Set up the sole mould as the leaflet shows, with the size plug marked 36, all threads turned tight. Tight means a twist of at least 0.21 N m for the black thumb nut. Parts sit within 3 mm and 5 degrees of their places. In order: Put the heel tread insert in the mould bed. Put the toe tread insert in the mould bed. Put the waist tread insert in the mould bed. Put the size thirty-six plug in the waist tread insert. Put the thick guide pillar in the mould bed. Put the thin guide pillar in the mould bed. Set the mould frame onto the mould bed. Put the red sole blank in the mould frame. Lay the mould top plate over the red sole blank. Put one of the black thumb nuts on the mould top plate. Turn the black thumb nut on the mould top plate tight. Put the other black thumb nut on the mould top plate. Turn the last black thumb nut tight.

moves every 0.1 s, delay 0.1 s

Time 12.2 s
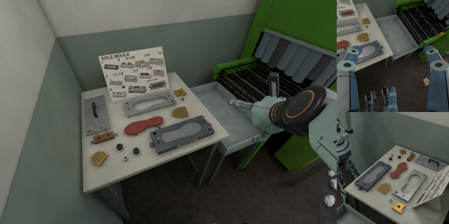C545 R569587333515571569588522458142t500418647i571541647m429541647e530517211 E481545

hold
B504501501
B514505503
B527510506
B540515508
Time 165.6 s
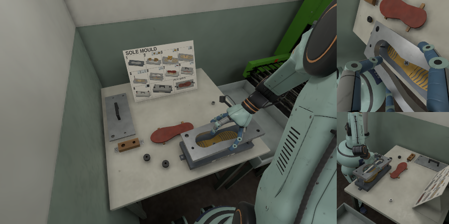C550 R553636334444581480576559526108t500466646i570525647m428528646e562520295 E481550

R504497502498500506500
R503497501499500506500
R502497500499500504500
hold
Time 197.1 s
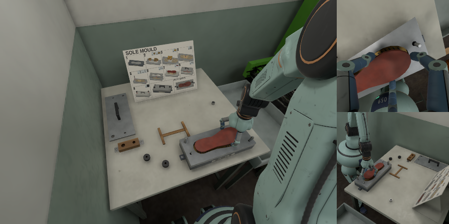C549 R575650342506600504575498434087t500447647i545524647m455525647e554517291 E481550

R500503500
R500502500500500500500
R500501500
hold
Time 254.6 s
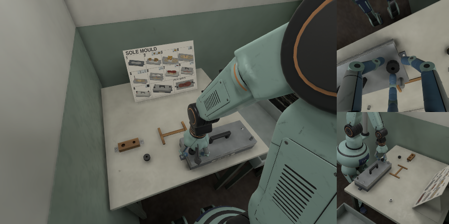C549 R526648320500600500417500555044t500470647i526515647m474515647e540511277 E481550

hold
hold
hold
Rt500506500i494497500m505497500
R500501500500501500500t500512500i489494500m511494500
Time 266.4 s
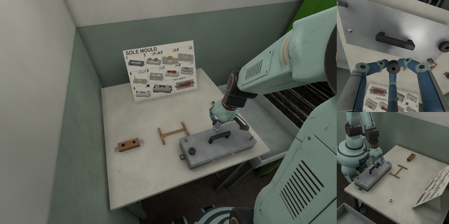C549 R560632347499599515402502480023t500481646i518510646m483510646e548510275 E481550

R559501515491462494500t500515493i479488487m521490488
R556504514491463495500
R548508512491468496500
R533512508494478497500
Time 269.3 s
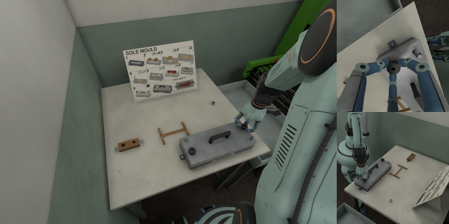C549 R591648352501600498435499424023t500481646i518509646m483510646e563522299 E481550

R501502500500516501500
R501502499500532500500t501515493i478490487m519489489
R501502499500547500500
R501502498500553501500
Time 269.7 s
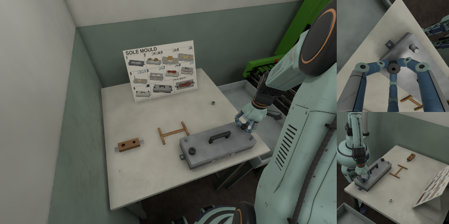C549 R591648352500600498408499460023t500481646i518509646m483511646e564522299 E481550

R500502498500555501500
R500502498500556500500t501515493i478491488m519487488
R500502498500556501500
R499502498500555501500
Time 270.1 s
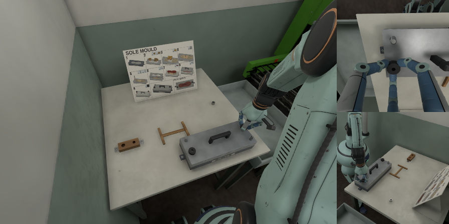C549 R591648351499600500408499539023t500481646i517510645m482510646e564522298 E481550

R499502499500555501500
R499502499500555501500
R499502499500556501500
R498502499500556501500
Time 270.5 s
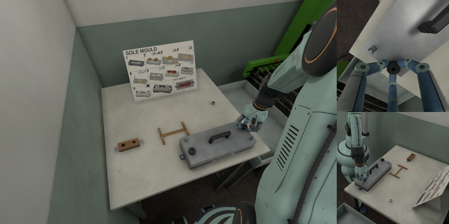C549 R591648351498600501466498594023t500482646i517510645m482510646e564522298 E481550

R498502499500555501500
R498502499500555501500
R498502500500555501500
R498502500500555501500
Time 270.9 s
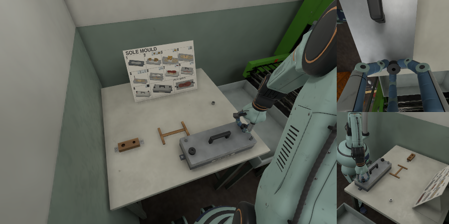C549 R591648351499600502545498589023t500482646i517510645m482510646e563521297 E481550

R498502500500556501500
R499502500500556501500
R499502501500555500500
R499502501500555500500
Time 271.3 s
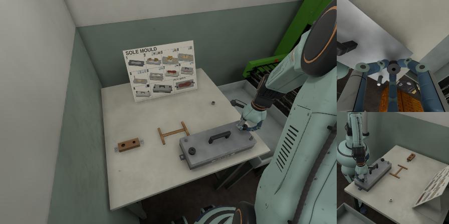C549 R590649351501600502596498527023t500482646i517510646m482510646e562521297 E481550

R499502501500555501500
R499502501501554501500
R500502501500555500500
R500502501500555500500
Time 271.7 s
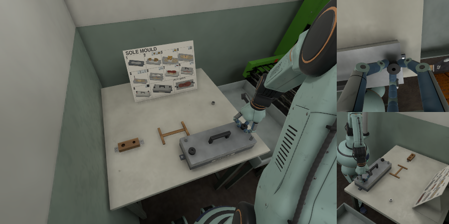C549 R590649352502600501586499449023t500482646i517510646m482510646e562522298 E481550

R500502501500556500500
R500502500500555500500
R500502500500556500500
R501502500501556500500i478489488m520489489
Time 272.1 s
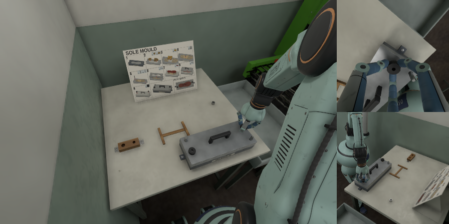C549 R591649352502600499521498402023t500482646i517510646m482510646e562522299 E481550

R501502500501552501500
R500502500500532501500
hold
hold
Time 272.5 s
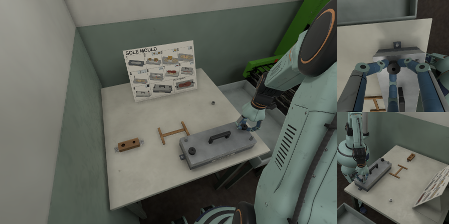C549 R591649352501600499472499404023t500482646i517510646m483510646e563522299 E481550

hold
R499501499501502500500t500507497i488494495m511494495
R499501498501504501500t500501500i499500500m501500500
R499501498t500498500i501501500m498501500
R499501498500496501500t500497500i503503500m496502500
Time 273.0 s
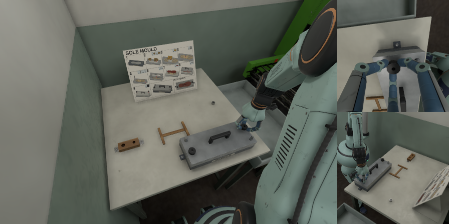C549 R591649352500600500469500405025t500480646i519509646m482511646e563522298 E481550

R499501498500476500500t500492500i506505500m493504500
R500500499500456500500t500491500i507505500
R500500500500447500500i505503501
R500500500500444500500t500497500i502501500
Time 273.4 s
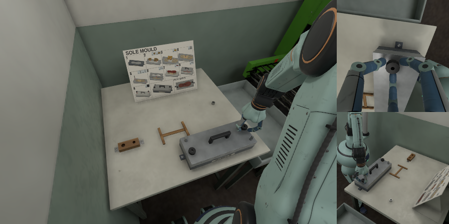C549 R591649351500600500513500401041t500471646i525514646m476514646e563522298 E481550

R500500500500444499500
R500500500500444499500t500501500
R500500500500443500500
R500500500500443500500
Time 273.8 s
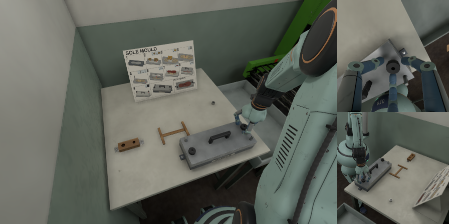C549 R591649351500600500582500443043t500470646i526515646m475515646e563522298 E481550

R501500500500443500500
R500500500500444500500
R500500501500445500500
R500500501500444499500
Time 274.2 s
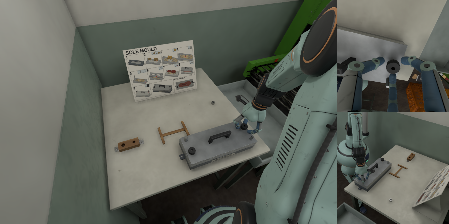C549 R591649351500600500597500525043t500470646i526515646m475515646e563522298 E481550

R500500500500444499500
R500500499499444500500
R500500500499444500500
R500500500500444499500
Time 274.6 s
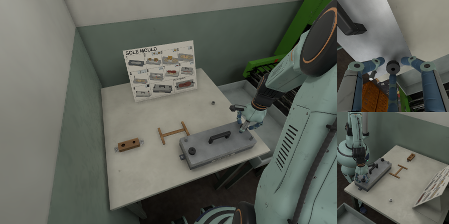C549 R591649351500600500546500589043t500470646i526515646m475515646e563522298 E481550

R500500500500445499500
R500500500500444500500
R500501500500443500500
R500500500500444499500
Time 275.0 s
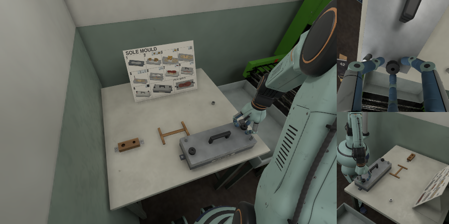C549 R591649351500600500464500593043t500470646i526515646m475515646e563522298 E481550

R500500500499444499500
R500500500499444499500
R500500500500444500500
R500500500500445500500
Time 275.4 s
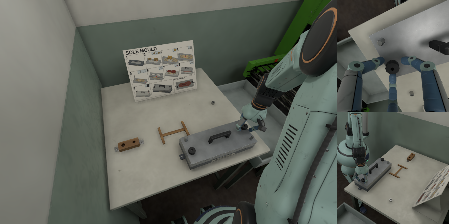C549 R591649351500600500411500545043t500470646i526515646m475515646e563522298 E481550

R500500500500444499500
R500500500500444499500
R500500500500444500500
R500500500500448500500
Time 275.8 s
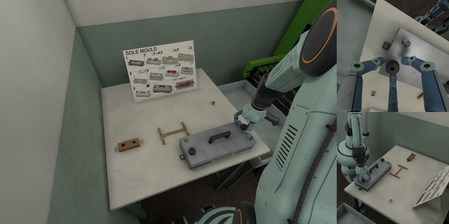C549 R591649351500600500411500454043t500470646i526515646m475515646e563522298 E481550

R500500500500467500500
hold
hold
R500500500500500500500
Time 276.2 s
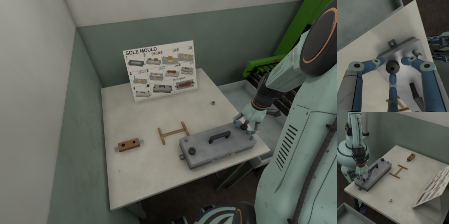C549 R591649351500600500436500423043t500470646i526515646m475515646e563522298 E481550

hold
Rt500506500i495498500m504497500
R500499500500501500500t500512500i490495500m509494500
R500498500500502500500t500512500i490495500m509494500
R500498500500503500500t500501500i498499500m502499500
R500499500500508500500t500506496i492495495m508496496
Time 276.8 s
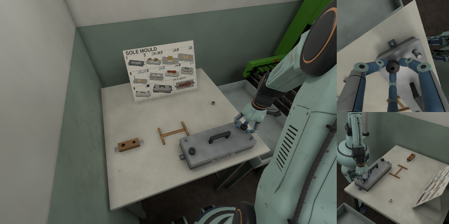C549 R591648351500600500435500424026t500479647i519511647m481511647e563522298 E481550

R500500500500526500500t500517491i480488487m520489488
R500500500500545500500t500519490i478487486m521487486
R500499500500554500500
R500499499500555500500t500520489i477486485m522485485
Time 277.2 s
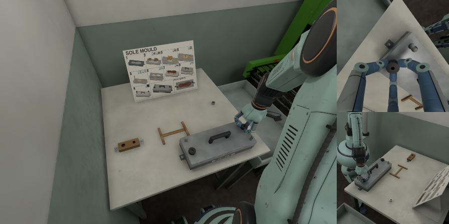C549 R591648351500600500407500463023t500480646i517510645m484511645e563522298 E481550

R500499499500555501500t500522488i474485483m524483483
R500499499500556501500t500523487i474484481m526483481
R500499499500556500500m526483481
R500499499500555500500
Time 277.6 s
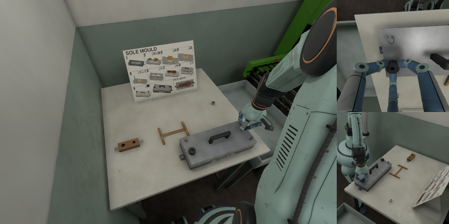C550 R591649351500600500410500543022t500481645i516511645m483510645e563522298 E481550

R500499499500555501500
R500499499500556501500
R500499499500556500500
R499499499500556500500
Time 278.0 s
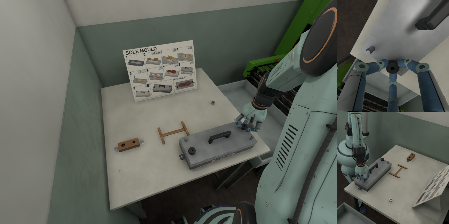C550 R591649351500600500471500596022t500481645i516511645m483511645e563522298 E481550

R499499499501556501500
R500499499501556501500i475482482m526481481
R499499499500556500500
R499499499500555500500
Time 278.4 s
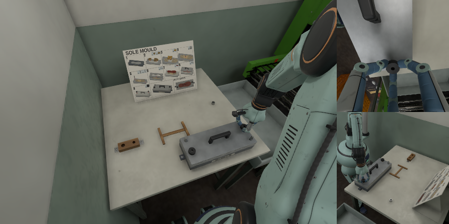C549 R591649351500600500553500585022t500481645i516511645m484510645e563522298 E481550

R499499499500555501500
R499499499501556501500
R499499500500556500500
R499499500500555500500
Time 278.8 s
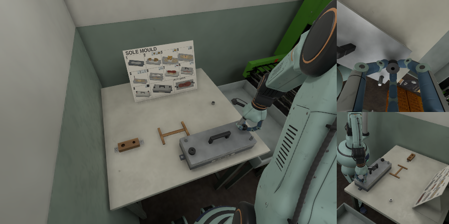C549 R591649351500600500598500518022t500481645i516510645m484510645e563522298 E481550

R499499500500556500500
R499499500501556500500
R499499500501555500500m525480481
R499499500500556500500
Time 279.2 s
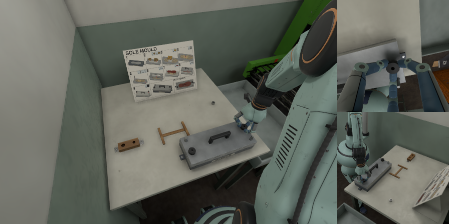C549 R591649351500600500579500439022t500481645i516510645m484510645e563522298 E481550

R499499500500555501500
R499499500501556501500
R500499500500556500500
R500499500500551500500
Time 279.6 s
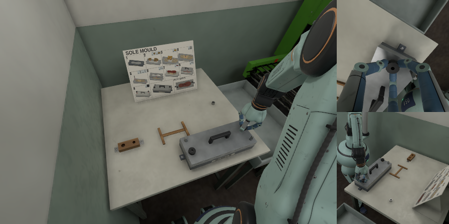C549 R591649351500600500519500402022t500480645i516510645m484510645e563522298 E481550

R500499500500533500500
hold
R500499500500502500500t500521489i478484484m522482483
Rt500516493i484487490m516485489
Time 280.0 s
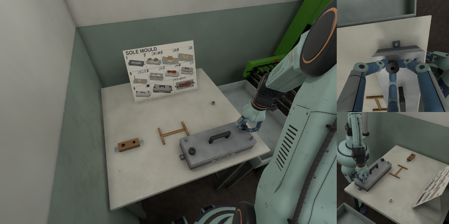C549 R591649351500600500469500405022t500480645i516510645m483509645e563522298 E481550

Rt500512495i488490493m513489493
Rt500505498i496496498m505496498
R500499501500499500500t500500499i500501500m500501500
Rt500498500i502502500m498502500
R500500500500495500500t500496500i504502500m496502500
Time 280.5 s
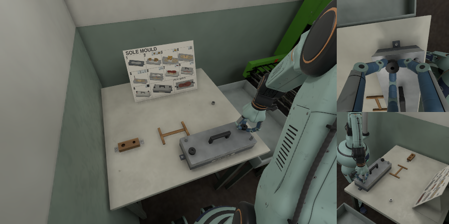C549 R591649351500600500470500405026t500478646i518511646m482511646e563522298 E481550

R500500500500476500500t500492500i507503500m493503500
R500500500500456500500i507503501m494503501
R500500500500446499500t500496501
R500500500500445499500
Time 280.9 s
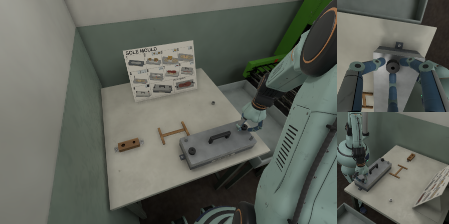C549 R591648351500600500515500401041t500471646i524514646m476514646e563522298 E481550

R500500500500445500500m499501500
R500500500500444500500
R500500500500443499500
R500500500500444499500
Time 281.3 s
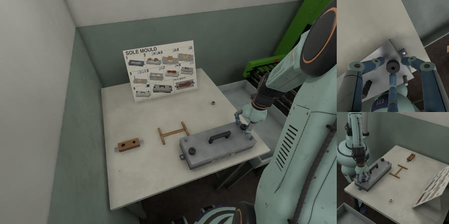C549 R591648351500600500577500436043t500470647i526515646m474515646e563522298 E481550

R500500500499445500500
R500500500499444500500
R500500500500444500500
R500500500500444500500
